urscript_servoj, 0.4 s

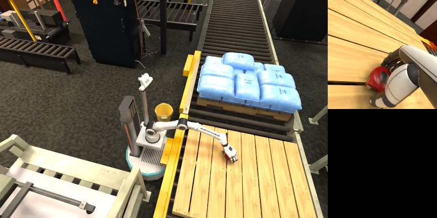R joints -3 57 56 -41 42 38, 905 5 602, 2 0 -100, 90 -44 2, 99, tips 22 8 177, 30 128 178, 6 127 178, -17 128 173, -39 130 154. Torso joints 232. Camera 460 -962 2328, -17 63 -76, 97 26 -1
servoj([-0.0605, 0.9876, 0.9792, -0.7094, 0.7403, 0.6588])
rq_move(70)
set_thumb([0.022, 0.008, 0.177])
set_index([0.030, 0.128, 0.178])
set_middle([0.006, 0.127, 0.178])
set_ring([-0.017, 0.128, 0.173])
set_little([-0.039, 0.130, 0.154])
set_torso([0.232])

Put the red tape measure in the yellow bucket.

servoj([-0.0597, 0.9870, 0.9832, -0.7114, 0.7358, 0.6636])
rq_move(78)
set_thumb([0.022, 0.009, 0.177])
set_index([0.030, 0.123, 0.178])
set_middle([0.006, 0.122, 0.178])
set_ring([-0.017, 0.122, 0.173])
set_little([-0.039, 0.120, 0.155])
